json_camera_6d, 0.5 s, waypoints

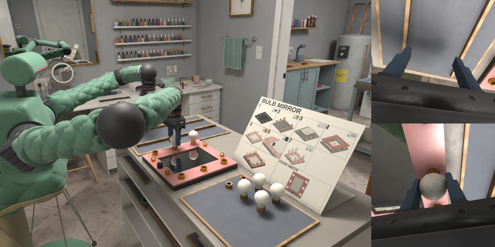R -50 80 1188, 1 94 35, -60 -27 75, 43. L -181 -54 1364, 2 94 35, 53 29 -80, 78. Base. Camera 552, -2 -94 -35
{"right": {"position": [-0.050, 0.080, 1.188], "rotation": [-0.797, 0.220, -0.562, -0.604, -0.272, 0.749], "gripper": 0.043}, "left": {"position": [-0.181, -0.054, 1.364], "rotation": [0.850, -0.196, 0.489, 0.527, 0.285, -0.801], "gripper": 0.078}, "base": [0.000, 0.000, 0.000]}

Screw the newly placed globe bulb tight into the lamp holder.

{"right": {"position": [-0.049, 0.080, 1.188], "rotation": [-0.961, -0.085, 0.263, 0.276, -0.335, 0.901], "gripper": 0.038}, "left": {"position": [-0.181, -0.054, 1.364], "rotation": [0.850, -0.196, 0.489, 0.527, 0.286, -0.801], "gripper": 0.078}, "base": [0.000, 0.000, 0.000]}
